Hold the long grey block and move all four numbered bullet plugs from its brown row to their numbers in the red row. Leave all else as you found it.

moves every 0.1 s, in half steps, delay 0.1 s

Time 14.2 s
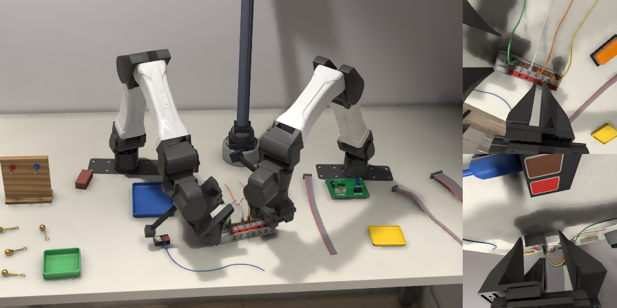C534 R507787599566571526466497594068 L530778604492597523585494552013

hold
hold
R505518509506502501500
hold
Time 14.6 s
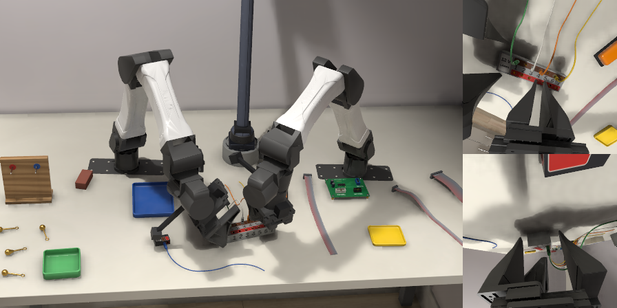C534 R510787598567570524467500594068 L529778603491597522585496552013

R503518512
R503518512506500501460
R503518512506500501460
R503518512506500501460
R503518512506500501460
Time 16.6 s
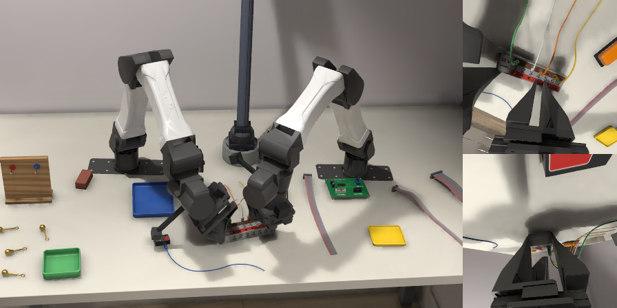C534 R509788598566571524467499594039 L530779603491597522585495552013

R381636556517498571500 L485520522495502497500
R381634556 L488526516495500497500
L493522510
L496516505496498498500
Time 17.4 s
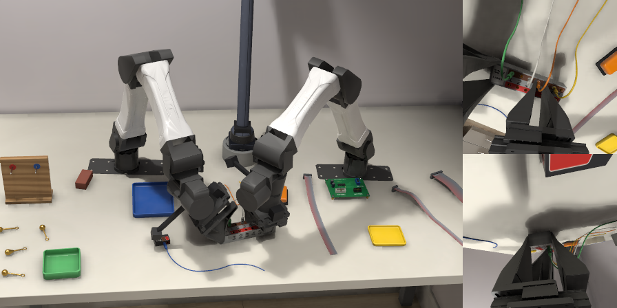C534 R509789599566571524467499594039 L527784607493597522586495551009

hold
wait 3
L487472500498460508500
L473446496497420519500
L468440493495384520500
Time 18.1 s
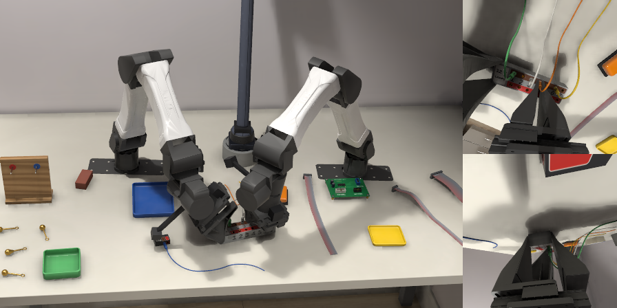C534 R509789599566571524467499594039 L527784607492597522584495554005

L462440490495376520500
L463442493500436518500
L470446498507514517500
L478450505507588517500
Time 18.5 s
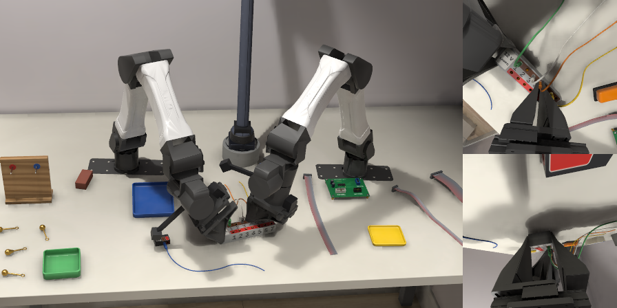C534 R509789599566571524467499594039 L527784607485598514554497584005

L486452511508630515500
L485452513504602520500
L483452507499544524500
L479448503495486524500
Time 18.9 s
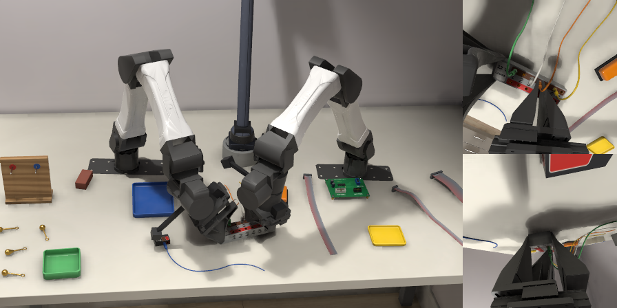C534 R509789599566571524467499594039 L527782606493597523583493556005

L471444495493440523500
L466446492492398521500
L461446490493380519500
L463448493500432518500
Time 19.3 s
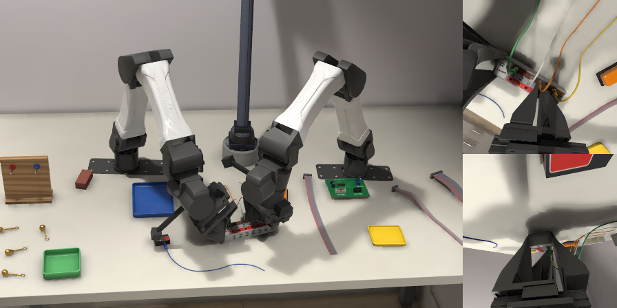C534 R509789599566571524467499594039 L527783607488598518571496570005

L470450497505508518500
L480450504507584517500
L487452514507628517500
L485450513504600520500
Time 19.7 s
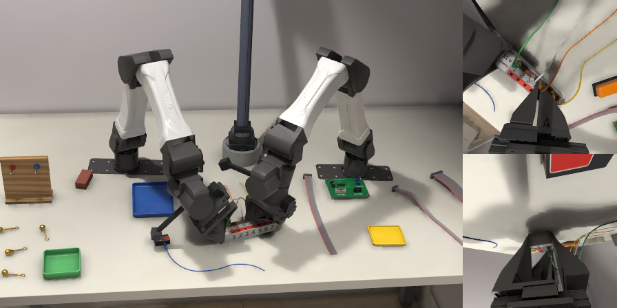C534 R509789599566571524467499594039 L527782606488598518566494575005

L485450508499544524500
L480446504495484524500
L473444496494440522500
L468446493492398521500
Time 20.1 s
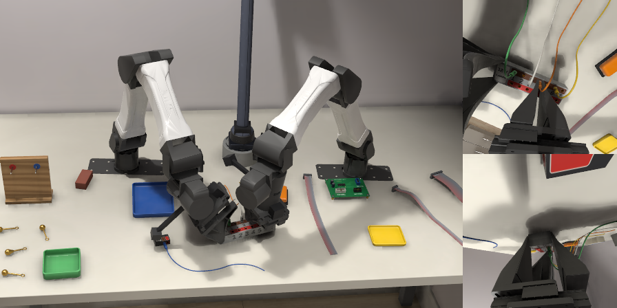C534 R509789599566571524467499594039 L527782607491597522583495556005

L462448490493380519500
L466452492500432518500
L472454498505508516500
L481454502508584515500
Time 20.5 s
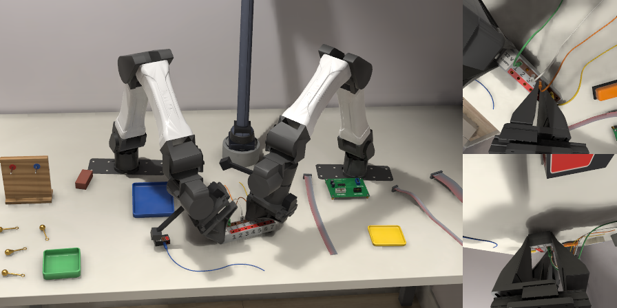C534 R509789599566571524467499594039 L527782607485598514555497583005

L488456512508628515500
L486454511504600520500
L485452508498544523500
L481450502495486524500
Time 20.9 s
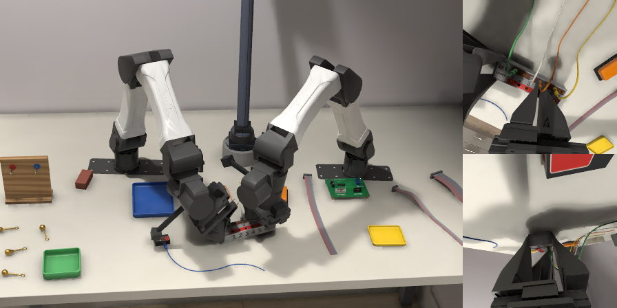C534 R509789599566571524467499594039 L527782606492597523583493556005

L476446495494440522500
L470446492492398521500
L465446490493380519500
L468450493500432518500
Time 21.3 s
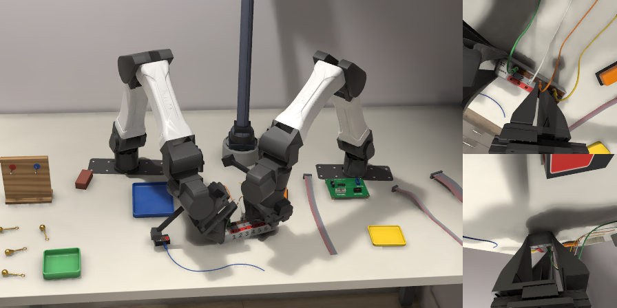C534 R509789599566571524467499594039 L527782607487598518571497570005

L472452498505508516500
L480452504508584515500
L488454512506626514500
L488454512505600518500
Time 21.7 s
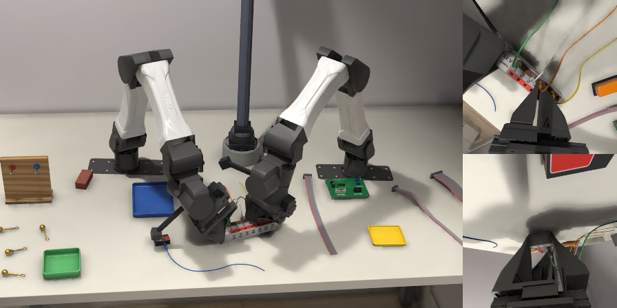C534 R509789599566571524467499594039 L527782606488598518566494575005

L486452506498542523500
L481450502496486522500
L476446495494440522500
L469446491490398520500
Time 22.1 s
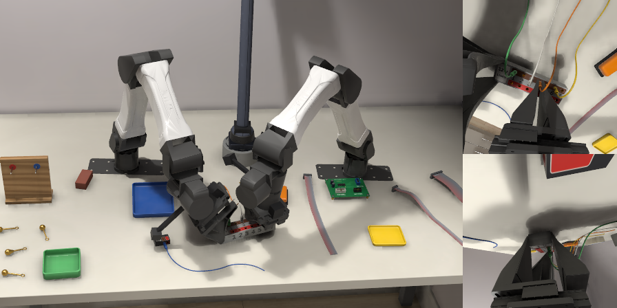C534 R509789599566571524467499594039 L527781607491597523583494556005

L465448490491380518500
L468450493498432517500
L473454496505508516500
L483454503508584515500
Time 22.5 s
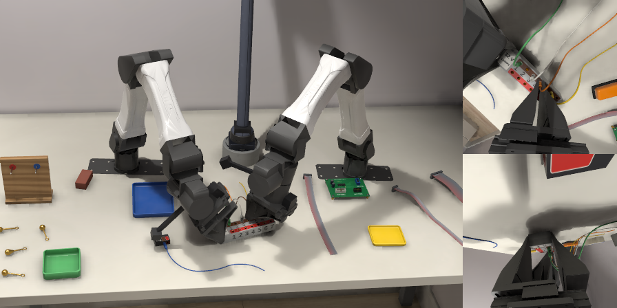C534 R509789599566571524467499594039 L527782607485598514556497583005

L489456513506628514500
L489456513505600518500
L487454509498542523500
L483452503496484522500
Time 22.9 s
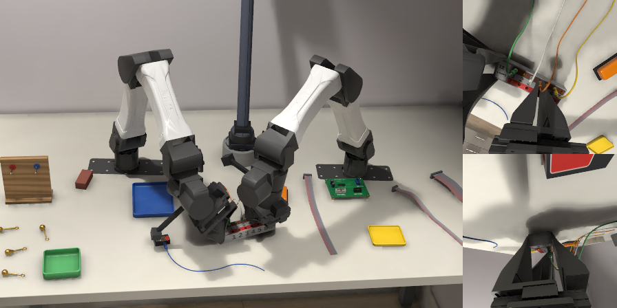C534 R509789599566571524467499594039 L527781607492597523583494556005

L478448496494440522500
L469448491493398519500
L463450489494380517500
L466452492500432518500
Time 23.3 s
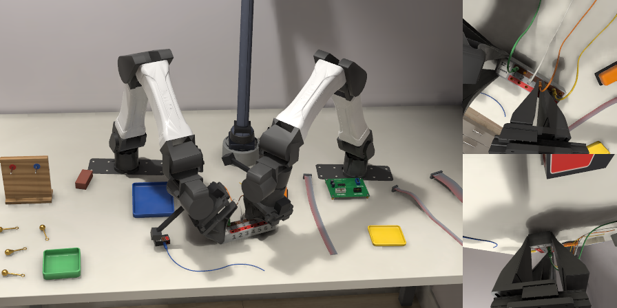C534 R509789599566571524467499594039 L527781607487598517571497570005

L473456496505508516500
L483458503506584514500
R386630551517500571500 L488458512506626514500
L487454509502584519500
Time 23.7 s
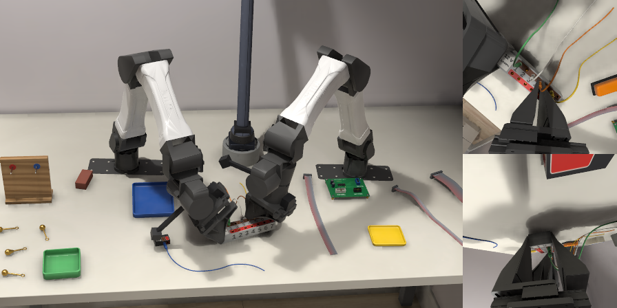C534 R509789599566571524467499594039 L526781606488598518566494575005

L483450503495510524500
L478450496493440523500
L472450489494400522500
L468448489497402521500
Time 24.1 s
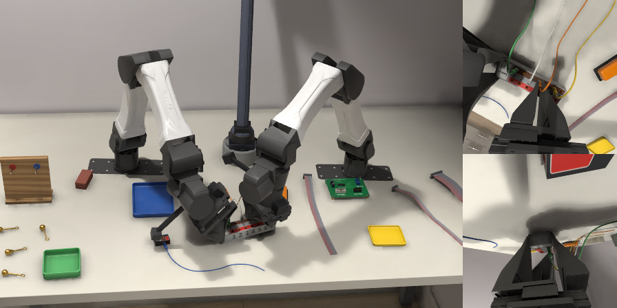C534 R509789599566571524467499594039 L527781607488597520577496564005

L469448487
hold
L480484486
hold
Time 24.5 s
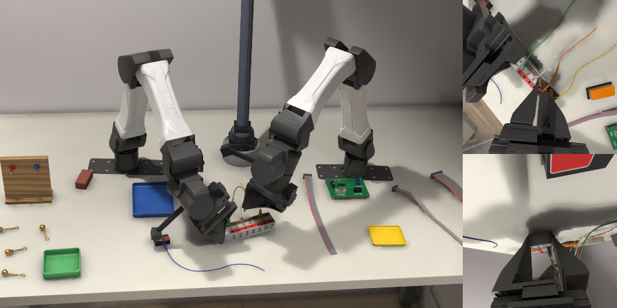C534 R509789599566572524467499594039 L524774606477596512552502585005

hold
hold
R412608544515500556500 L507502495501500498500
R436586535513500542500 L522506491502506492500
R459562529510502529500 L544504492504512487500
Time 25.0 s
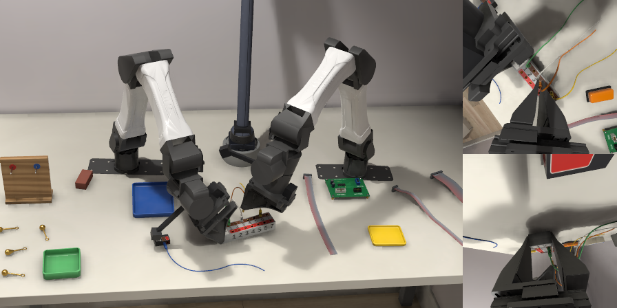C534 R509789599566572524467499594039 L524774605476596512549501587005

R477542524509500518500 L564500491507518481500
R479540525510500516500 L582496491510522476500
L593498497511526472500
L585518504513524473500
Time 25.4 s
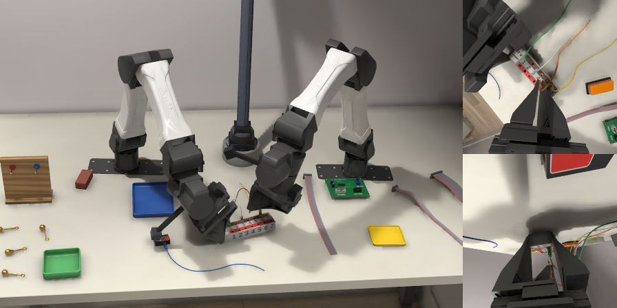C534 R509788598566571523467500594039 L529774604481597514553498585005

L571538510513522478500
L551548514
L532548511
hold
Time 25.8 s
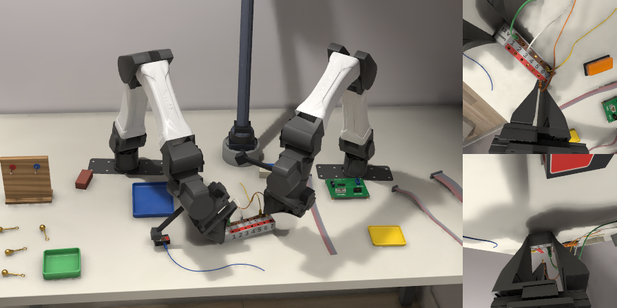C534 R509787598567571523467500594039 L538776603491598519559490580005

hold
hold
hold
hold
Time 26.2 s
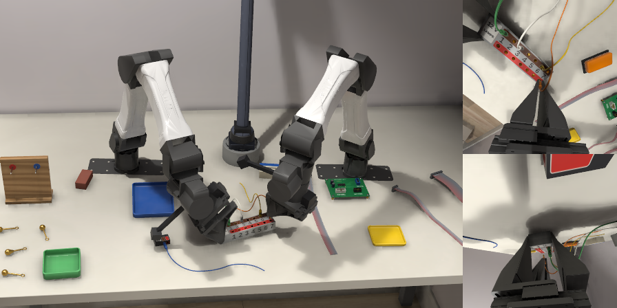C534 R509787598567571523467500594039 L539778605493598521561487578005

hold
L498514495499500502500
L488510492499500506500
L488512492
L489514495502500505500
L492518498504500502500
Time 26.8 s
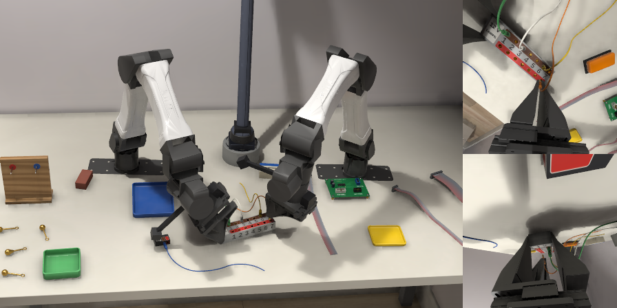C534 R509787598567571523467500594039 L539778604492598520561489579005

L493522501506500501500
L495524502
L495526502507498499500
L497524501
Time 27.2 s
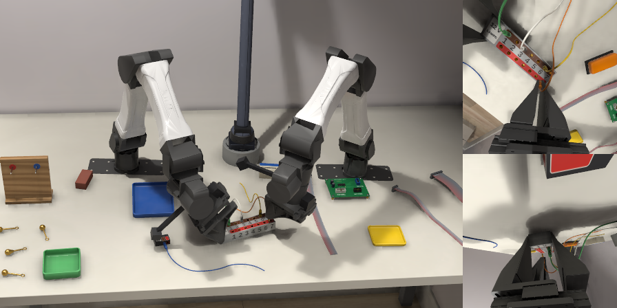C534 R509787598567571523467500594039 L538779604492598521561488578005

L497524501507498499500
hold
hold
hold
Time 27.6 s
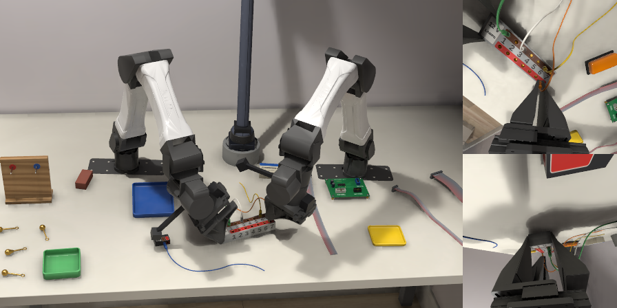C534 R509787598567571523467500594039 L538780604493597521561487578005

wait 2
L499514511501504503500
L503508521496506505500
L504508524
L504506524496502503500
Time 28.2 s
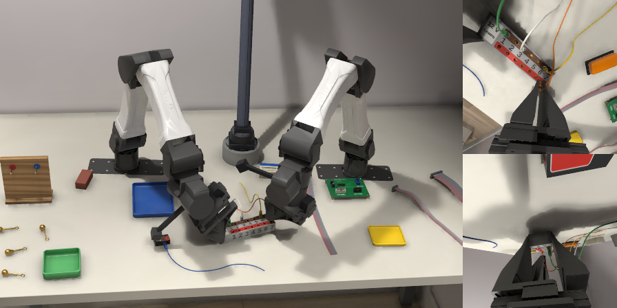C534 R509788598567571523467500594040 L538780605493597521561487578005

L503506521498500499500
L502510514499500497500
L507518504503502495500
L514526494504502491500
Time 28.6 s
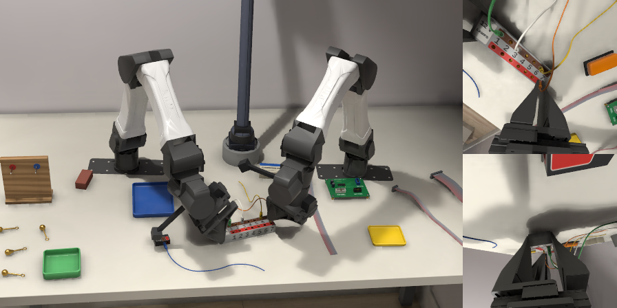C534 R509788598566571523466500594039 L539781607492598520561489578005

L515526492
hold
L512526495506504492500
hold
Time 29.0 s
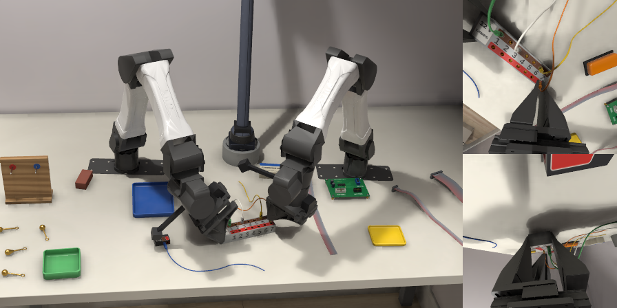C534 R509788598566571523466500594039 L540782606493598521561488578005

hold
L505514489497502505500
L499506484491502513500
L493510479490500515500
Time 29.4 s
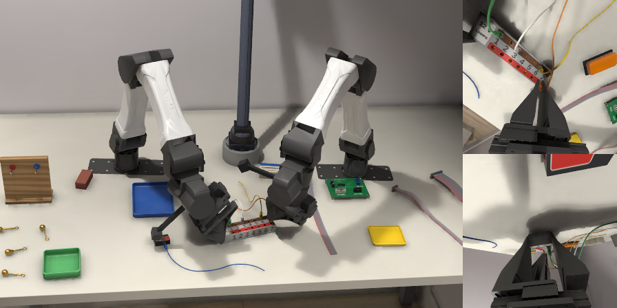C534 R509788598566571523466500594039 L540782606493597522562487578005

L488520474492500512500
L489528477492500507500
L495534482494502504500
L507534490493502501500
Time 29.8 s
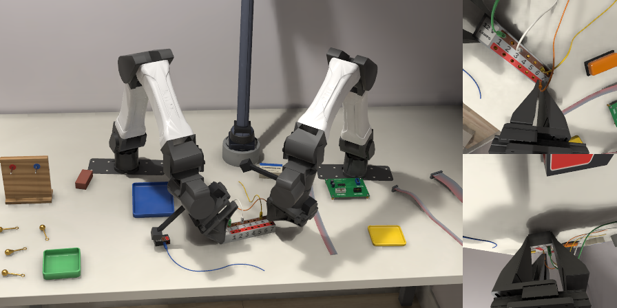C534 R509788598566571523466500594039 L539782606488597521562490578005

L518530495492502498500
L521530497
hold
L520528496
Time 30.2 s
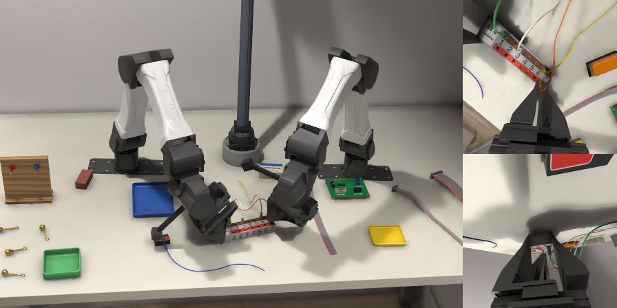C534 R509788598566571523466500594039 L539782605486597519562494578005

hold
hold
L525534499495494488500
L532544502494484481500
L553566510495468469500
